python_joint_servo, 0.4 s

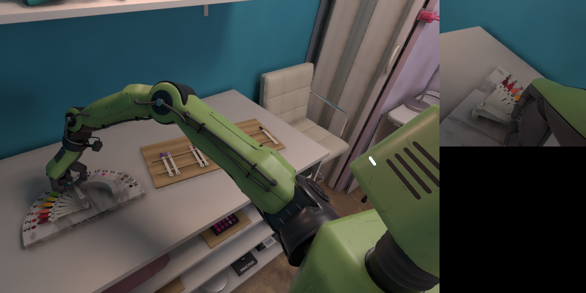R joints -52 128 56 46 112, 556 -542 62, -8 -5 -100, 94 33 -9, 0, tips 17 35 106, 19 55 108, 6 44 70, -10 41 63. Torso joints 558. Base. Camera 322 67 659, -26 -72 -64, -95 31 4
arm.servo_j([-0.910, 2.240, 0.970, 0.807, 1.946])
arm.gripper.move(0.000)
arm.move_thumb(0.017, 0.035, 0.106)
arm.move_index(0.019, 0.055, 0.108)
arm.move_middle(0.006, 0.044, 0.070)
arm.move_ring(-0.010, 0.041, 0.063)
torso.move(0.558)
base.move(0.000, 0.000, 0.000)

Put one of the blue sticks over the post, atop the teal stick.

arm.servo_j([-0.905, 2.207, 1.039, 0.694, 1.990])
arm.move_thumb(0.017, 0.037, 0.106)
arm.move_index(0.019, 0.054, 0.107)
arm.move_middle(0.006, 0.044, 0.071)
